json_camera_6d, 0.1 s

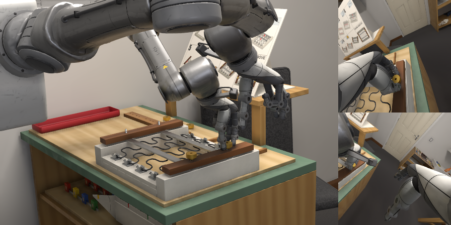R 204 13 1265, 5 96 27, 82 -19 54, 104, tips 9 -10 133, 26 112 135, 7 113 135, -11 43 72. L 155 78 1499, 6 96 26, -49 26 -83, 23, tips 15 -28 135, 26 -67 136, 7 -67 135, -12 -47 60. Base. Camera 592, -5 -96 -26
{"right": {"position": [0.204, 0.013, 1.265], "rotation": [-0.574, -0.190, 0.797, 0.818, -0.191, 0.543], "gripper": 0.104, "thumb": [0.009, -0.010, 0.133], "index": [0.026, 0.112, 0.135], "middle": [0.007, 0.113, 0.135], "ring": [-0.011, 0.043, 0.072]}, "left": {"position": [0.155, 0.078, 1.499], "rotation": [0.868, 0.076, -0.491, -0.492, 0.256, -0.832], "gripper": 0.023, "thumb": [0.015, -0.028, 0.135], "index": [0.026, -0.067, 0.136], "middle": [0.007, -0.067, 0.135], "ring": [-0.012, -0.047, 0.060]}, "base": [0.000, 0.000, 0.000]}

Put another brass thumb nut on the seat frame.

{"right": {"position": [0.204, 0.013, 1.265], "rotation": [-0.574, -0.190, 0.797, 0.818, -0.192, 0.543], "gripper": 0.104, "thumb": [0.009, -0.010, 0.133], "index": [0.026, 0.112, 0.135], "middle": [0.007, 0.113, 0.135], "ring": [-0.011, 0.043, 0.072]}, "left": {"position": [0.154, 0.079, 1.499], "rotation": [0.868, 0.076, -0.491, -0.493, 0.255, -0.832], "gripper": 0.030, "thumb": [0.014, -0.024, 0.134], "index": [0.025, -0.073, 0.135], "middle": [0.007, -0.073, 0.135], "ring": [-0.012, -0.046, 0.061]}, "base": [0.000, 0.000, 0.000]}
